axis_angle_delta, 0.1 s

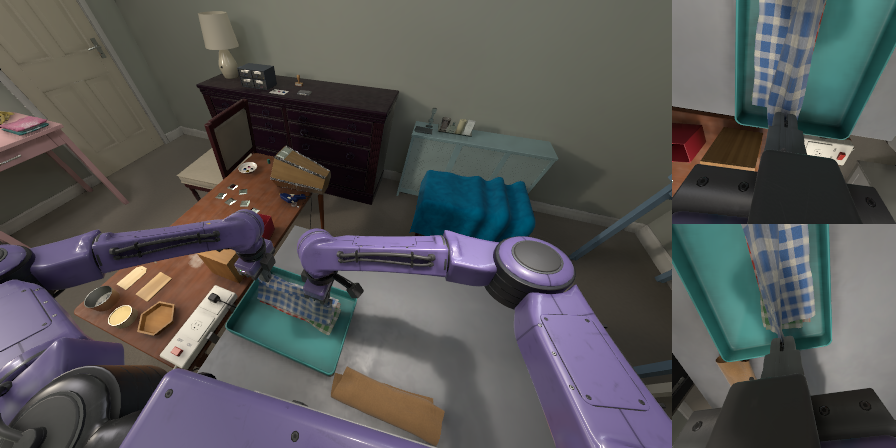R 362 108 156, 0 -1 -100, 99 -13 0, 3. L 385 291 145, 0 0 -100, -99 13 0, 2. Base. Camera 126 19 728, 64 15 -75, 23 -97 0

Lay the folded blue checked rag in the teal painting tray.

right position: 1.0 -0.1 -1.0; rotation: 0.29 -0.88 0.38 0.1; gripper: 0.3
left position: 0.9 -0.1 -1.0; rotation: -0.31 -0.95 -0.01 0.1; gripper: 0.3
base: 0.0 0.0 0.0
